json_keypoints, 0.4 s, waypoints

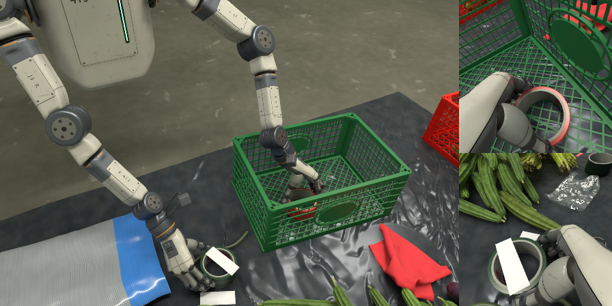R 459 77 40, 14 63 -76, 94 -34 -10, 82, tips 15 -1 125, 21 97 126, 4 95 125, -12 92 122, -27 93 108. L 394 415 56, 29 -19 -94, -29 -95 10, 92, tips 15 8 124, 21 -101 126, 4 -98 126, -12 -96 122, -28 -96 106. Camera 906 -86 876, -66 33 -68, 44 90 1
{"right": {"points": [442.0, 1.0, 131.0, 411.8, 94.3, 45.2, 507.0, 60.0, 34.6], "thumb": [15.2, -0.6, 125.2], "index": [20.8, 96.8, 125.7], "middle": [4.0, 95.4, 125.4], "ring": [-12.4, 92.3, 121.7], "little": [-27.3, 93.3, 107.7]}, "left": {"points": [358.7, 438.0, 168.1, 377.4, 361.9, 61.3, 409.8, 468.9, 49.8], "thumb": [14.6, 7.8, 124.3], "index": [20.9, -101.3, 125.6], "middle": [4.4, -97.8, 125.8], "ring": [-12.2, -95.7, 121.6], "little": [-27.6, -96.4, 106.4]}}

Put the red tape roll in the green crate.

{"right": {"points": [442.1, 0.9, 131.0, 418.5, 91.9, 44.5, 500.2, 62.4, 35.4], "thumb": [15.2, 0.4, 125.2], "index": [20.3, 94.8, 125.7], "middle": [4.0, 95.2, 125.4], "ring": [-12.5, 92.4, 121.7], "little": [-27.2, 93.3, 107.9]}, "left": {"points": [358.5, 438.5, 165.6, 379.2, 369.0, 58.1, 407.5, 462.7, 48.0], "thumb": [14.6, 3.3, 125.3], "index": [20.9, -98.8, 126.1], "middle": [4.4, -95.3, 125.8], "ring": [-12.2, -95.5, 121.6], "little": [-27.6, -97.1, 106.4]}}
